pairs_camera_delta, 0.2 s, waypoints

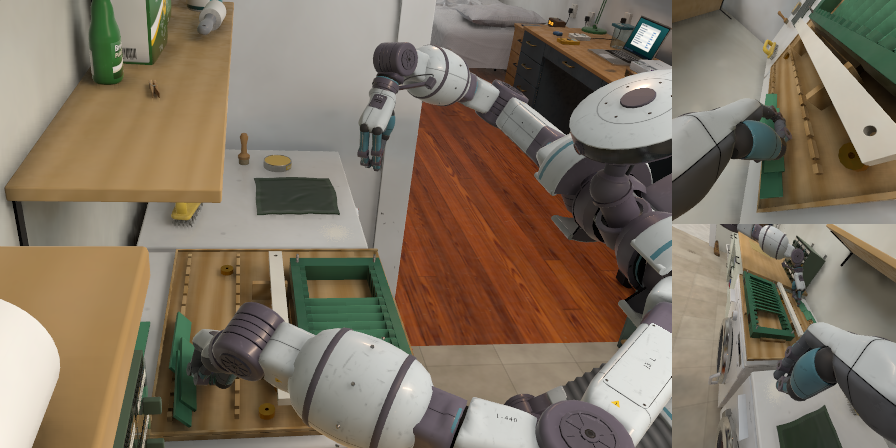R 91 -152 1615, -8 87 48, -47 40 -79, 0, tips 22 51 153, 33 64 154, 9 63 154. L -225 287 1111, -38 83 41, 36 54 -76, 0, tips 45 -96 117, 40 -136 150, 7 -50 80. Base. Camera 825, 7 -87 -48

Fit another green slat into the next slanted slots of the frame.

R: position x=+0 y=+0 z=+0 grip=+1 thumb thumb_x=+0 thumb_y=+1 thumb_z=-1 index index_x=+0 index_y=-1 index_z=+0 middle middle_x=+0 middle_y=-1 middle_z=+0 | L: position x=-4 y=+0 z=-1 thumb thumb_x=+0 thumb_y=+0 thumb_z=+0 index index_x=+0 index_y=-1 index_z=+0 middle middle_x=+0 middle_y=+0 middle_z=+0 | base forward=+0 left=+0 turn_left=+0.0
